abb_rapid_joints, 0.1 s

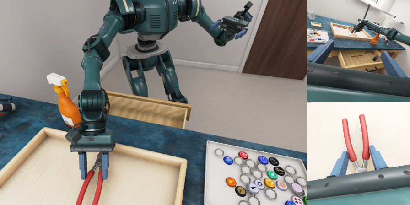R joints 75 42 -62 30 -121 54 19, 674 -581 169, 50 -29 -81, -50 -87 0, 49. L joints 29 41 -11 120 -75 56 -27, 444 109 385, 30 -95 -7, -94 -31 11, 110. Torso joints 314. Camera 973 -559 643, -66 38 -64, 50 87 0
T_ROB_R: MoveAbsJ [74.5,42.3,-62.4,29.9,-121.1,54.4,18.5], vmax, fine, tool0;
T_ROB_R: g_MoveTo 48.8;
T_ROB_L: MoveAbsJ [29.1,41.2,-10.6,119.8,-74.6,55.6,-26.6], vmax, fine, tool0;
T_ROB_L: g_MoveTo 110.0;
Set_torso [313.9];

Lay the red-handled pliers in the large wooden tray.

T_ROB_R: MoveAbsJ [74.3,42.4,-62.4,30.0,-121.1,54.1,18.6], vmax, fine, tool0;
T_ROB_R: g_MoveTo 38.9;
